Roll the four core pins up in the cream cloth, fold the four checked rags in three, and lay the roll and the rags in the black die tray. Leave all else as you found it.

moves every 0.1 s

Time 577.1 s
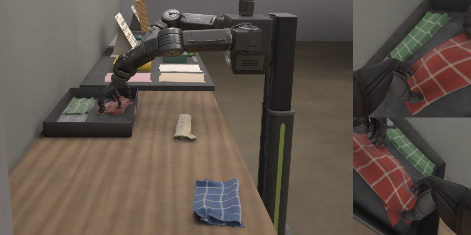C516 R436634809517598501402517495053t512507605i518572605m503572605r489573602l477574592e493550863 L430634766517598500598483502052t512493605i518428606m503428605r489428602l477426591e494556716

R496501500 L498500499
R493501499 L497500499
R491501499 L496500499
R490501500 L496501499
R490501500m500502501 L496501499
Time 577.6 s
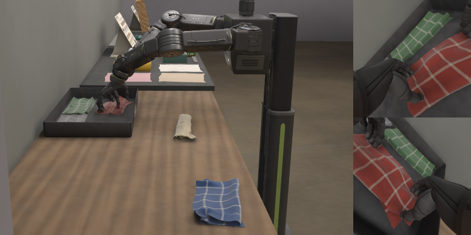C516 R433634809517599501402517495051t512507605i518571605m503571605r489573602l477574592e493551861 L428634766517598500598483502052t512493605i518428606m503428605r489428602l477426591e494557717

R490500500 L496501499m500499500
R490501500m500503501 L496501500
R490501500i500502500 L496501500
R490501500 L496501499
R490501500m500504501 L496501499
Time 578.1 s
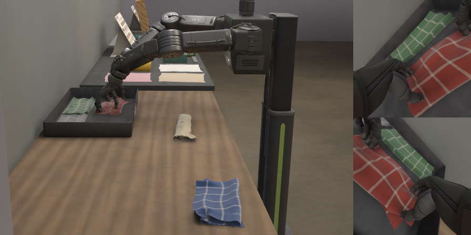C516 R429634809517599501402517495052t512507605i518571605m503571605r489573602l477574592e492553859 L426634765517598500598483502052t512493605i518429606m503429605r489428602l477426591e494558718

R489501499m500504500 L495501499i499499500m500498500
R489501499 L495501499
R490501500 L496501499
R490501500 L496501499i500498500
R490501500i499502500m501503501 L496501499
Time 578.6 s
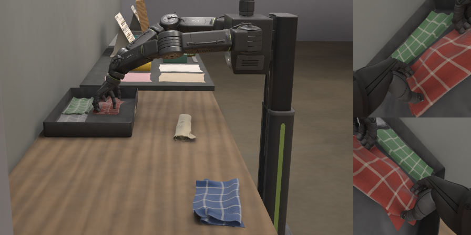C516 R424634809517599501402517495053t512507605i518572605m503572605r489573602l477574592e491555856 L424634765517599500598483502052t512493605i517429605m503428605r489428602l477426591e494559719

R490501500 L496501499
R490501500 L496501499m500498501
R492501500 L497501499i500498499
Rm500503501
hold
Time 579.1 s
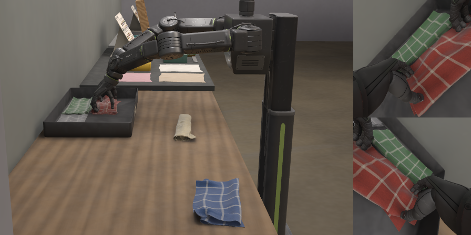C516 R420634808517599501402517495053t512507605i517573605m504572605r489573602l477574592e491557853 L422634765517599500599483502053t512493605i517427605m503428605r489428602l477426591e494560721

hold
Ri501500500
Rm499503501 Li501500501
Ri501500499 Li500501501
R501497500 L501497500
R502492500500500500500 L501493500m500497501
R502487501500500501500i500500501 L502487500501500501500i500501500
R504482500500500502500m500501500 L504483500m500499500
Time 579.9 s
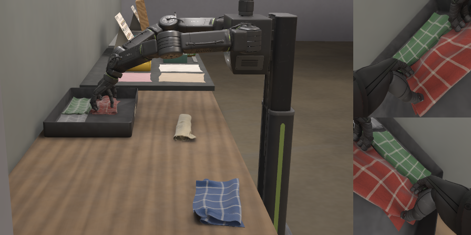C516 R420632809517599501402517495054t512507605i518573605m503575606r489573602l477574592e491556854 L422632765517599501599483502054t512493605i517428605m503426606r489428602l477426591e494559720

R506480500500500503500m500498499 L506480500500500503500m500502499
R508479500500500504500 L507479499500500504500
R509480500500500505500 L508480500500500505500
R509481500500500505500 L508481499500500505500
R509484500500500505500e503485507 L508484499500500505500
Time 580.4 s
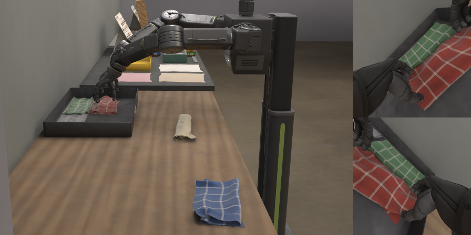C516 R422624808510599501401510495053t512506605i518572606m503573605r489573602l477574592e492550859 L424624765511599501599489502053t512493605i518428605m503428605r489428602l477426591e495553715

R509486499500500504500 L508486499500500504500
R507491500 L506491499
hold
R502498500
hold
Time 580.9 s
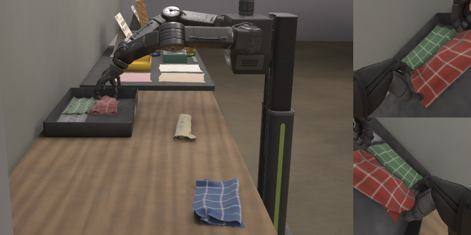C516 R424621808507600501400507495053t512506605i518572606m503573605r489573602l477574592e493546861 L425621764508600501600492502053t512493605i518428605m503428605r489428602l477426591e495551712

hold
L502499500
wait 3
R511497498500501501500t500501500i500499500m500499500r500499500 L509498498500501501500r500501500l500501500e502496495
R521495496500502502500t501504500r500498500l500498500 L517496496500502502500t501495500i500502500m500501500r500502500l500502500e504491489
R531492494500503503500t500502500m500498500l500499500 L527493494500504503500t500499500m500502500
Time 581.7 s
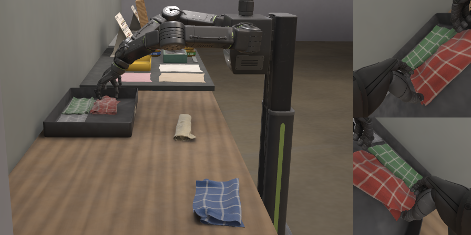C516 R426620808507600501400507496052t512507605i518572606m503572605r489572602l477573592e493545862 L427621764507600501600493501052t512493605i518428605m503428605r489428602l477427591e496549710

R538491493500504503500t500503500r500498500l500498500 L532491493500504504500t500496500i500502500r500502500l500502500
R542491493500504503500t500509499i500495499m500496499 L536491492500505504500t501490499i500506500m500504500
R545491492500504503500t500501500i500497500m500497500r500498500l500498500 L537491492500505504500t500499500i500501500m500501500r500502500l500502500
R545491492500504504500t500504500e505489507 L538491492500505503500t500494500i500504500m500503500
R543491492500505503500t500497500i500499500r500498500 L536491492500505503500t499504500i500499500m500501500
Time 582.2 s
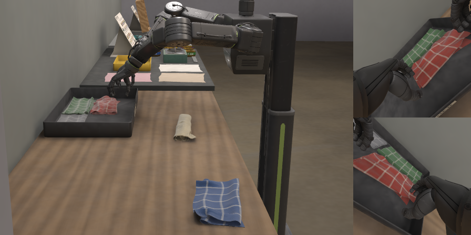C516 R443617805501600500400501501043t512513604i518569606m503568605r489569602l477570592e496540867 L441617761501600500600499494042t513487605i517433605m503431605r489431602l477430591e501545699

R539492494500504503500 L533492493500504502500r500501500e512493481
R533494495500503502500t500498500l500499500 L527493494500503502500i500499500e510494485
R521496497500502501500 L518495496
R511498498
hold
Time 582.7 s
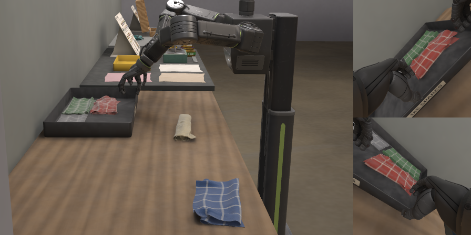C516 R455614802498600500400498506044t512511604i518567605m503568605r489568602l477569592e497538868 L451615758498600500599502490045t512489604i517432605m503432605r489432602l477430591e506543692

L501500500
hold
hold
B500501500
B499504500
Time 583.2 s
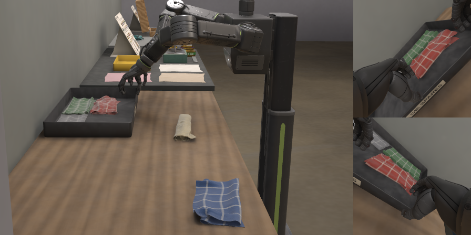C516 R455614802498600500400498506044t512511604i518567605m503568605r489568602l477569592e497538867 L451615758498600500600502490045t512489604i518432605m503432605r489432602l477430591e506543692

B497509500
B496514500
B495519500
B493524500
B492529501
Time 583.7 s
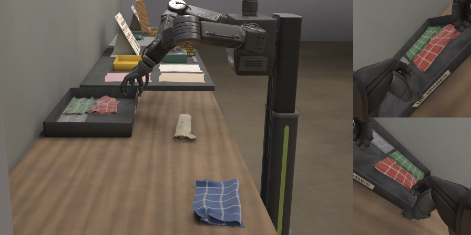C516 R458615793498600500400498506044t512511604i518567605m503568605r489568602l477569592e499538859 L454615749498600500600502490045t512489604i518432605m503432605r489432602l477430591e508543684

B491533501
B489537500
B488541500
B487545500
B486549501
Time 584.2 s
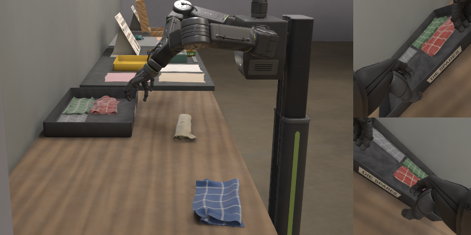C516 R465614772498600500400498506044t512511604i518567605m503568605r489568602l477569592e506538839 L461615728498600500600502490045t512489604i518432605m503432605r489432602l477430591e515543663

B485552501
R501499499 B484556500
B484559500
B483562500
B482564501
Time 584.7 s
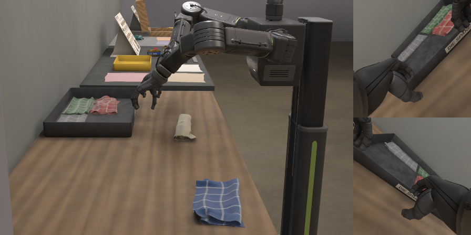C516 R474614741498600500400498506044t512511604i518567605m503568605r489568602l477569592e515538809 L471615697498600500600502491045t512489604i518432605m503432605r489432602l477430591e524543633

B481566501
B480568501
B480570501
B480572501
B479573500
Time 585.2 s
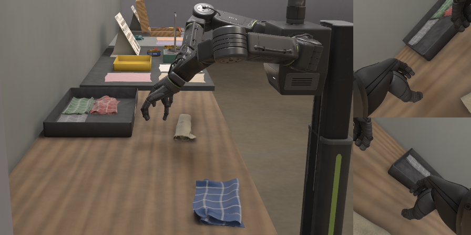C516 R486614703498600500400498505044t512511604i518567605m503568605r489568602l477569592e527538772 L483615659498600500600502491045t512489604i518432605m503432605r489432602l477430591e537543597

B479573500
B479573501
B479573501
B479573500
B480573500
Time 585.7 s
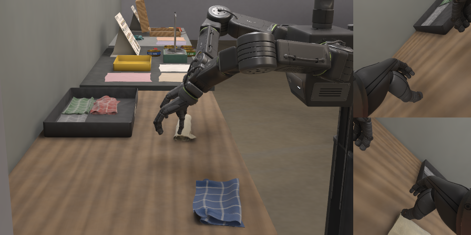C516 R499614665498600500400498505044t512511604i518567605m503568605r489568602l477569592e539538734 L496615620498600500600502491045t512489604i518432605m503432605r489432602l477430591e549543558

B480572501
B480571501
B480569501
B481567501
B481564501
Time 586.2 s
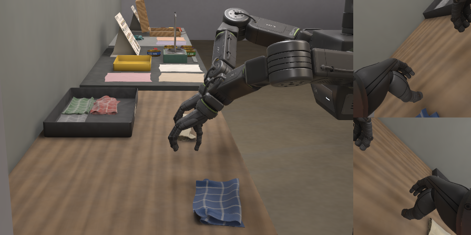C516 R511614627498600500400498505044t512511604i518567605m503568605r489568602l477569592e551538696 L508615583498600500600502491045t512489604i518432605m503432605r489432602l477430591e562543521

B482562500
B483560500
B484557500
B485553501
B486550501
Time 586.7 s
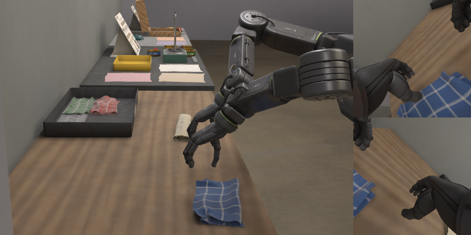C516 R520614600498600500400498505044t512511604i518567605m503568605r489568602l477569592e561538666 L517615556498600501600502491045t512489604i518432605m503432605r489432602l477430591e572543490

B487546500
B488542500
B489538500
B490534500
B492529500
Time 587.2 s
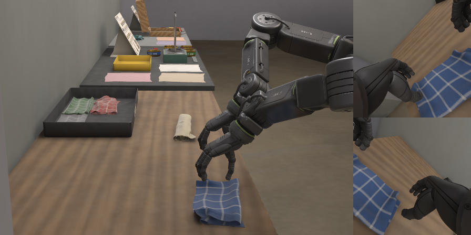C516 R528614576498600500400498505044t512511604i518567605m503568605r489568602l477569592e568538644 L525615532498600501600502491045t512489604i518432605m503432605r489432602l477430591e579543468

B493525501
B494520501
B496515500
B497510500
B498506500
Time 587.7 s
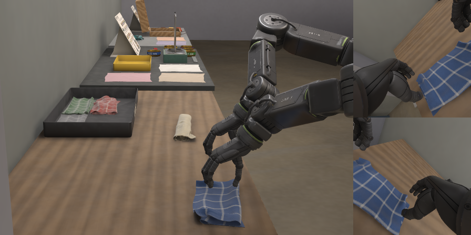C516 R531614568498600500400498505044t512511604i518567605m503568605r489568602l477569592e571538634 L527615524498600500600502492045t512489604i518432605m503432605r489432602l477430591e583543459

hold
hold
hold
R501502500500499500500 L500502504500502500500
R501504499500498500500 L500504506500503500500
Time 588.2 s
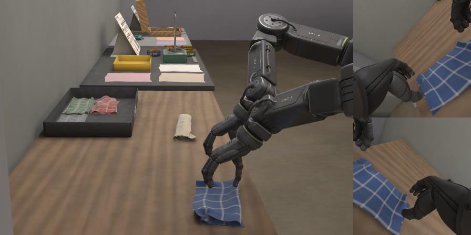C516 R531615568498600500400498504044t512511604i518567605m503568605r489568602l477569592e572538634 L527615524498600500600502491045t512489604i518432605m503432605r489432602l477430591e583543458

R500508498500497500500 L500507509500505500500
R500510498500496500500 L499509510500506500500
R500513498500495500500 L499512511500507500500
R500514498500495500500 L499514511500507500500
R500516498500495500500 L499516510500507500500
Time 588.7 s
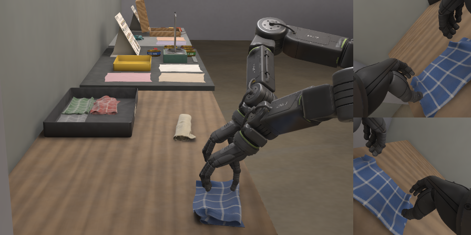C516 R530620567498600500400498498044t512511604i518567605m503568605r489568602l477569592e571541633 L527620528499600500598501482045t512489604i518432605m503432605r489432602l477430591e581545461

R500517498500494500500 L500517509500508501500
R500519499500494500500 L500519507500509501500
R500521499500494500500e497513497 L500521505500509500500
R501524500e497513497 L501523503500507500500
R501525500500497500500e496515495 L501525501e497512506
